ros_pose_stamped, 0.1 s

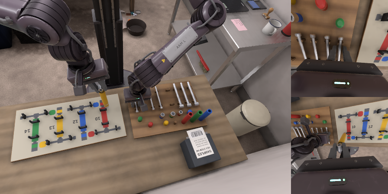R 438 -81 1023, 0 24 -97, 0 -97 -24, 17. L 433 59 832, -1 0 -100, -3 -100 0, 22. Base. Camera 754 -50 1522, -44 21 -87, 23 97 11
right_pose: {position: {x: 0.4377, y: -0.0809, z: 1.0228}, orientation: {x: -0.993, y: 0.000, z: 0.002, w: 0.119}}
right_gripper: {position: 0.0170}
left_pose: {position: {x: 0.4334, y: 0.0592, z: 0.8318}, orientation: {x: -1.000, y: 0.015, z: 0.003, w: 0.002}}
left_gripper: {position: 0.0216}
base: {forward: 0.0000, left: 0.0000, turn_left: 0.000}

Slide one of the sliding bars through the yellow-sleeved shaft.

right_pose: {position: {x: 0.4378, y: -0.0809, z: 1.0236}, orientation: {x: -0.993, y: 0.000, z: 0.002, w: 0.120}}
right_gripper: {position: 0.0000}
left_pose: {position: {x: 0.4339, y: 0.0587, z: 0.8304}, orientation: {x: -1.000, y: 0.015, z: 0.002, w: 0.002}}
left_gripper: {position: 0.0000}
base: {forward: -0.0001, left: 0.0000, turn_left: 0.000}
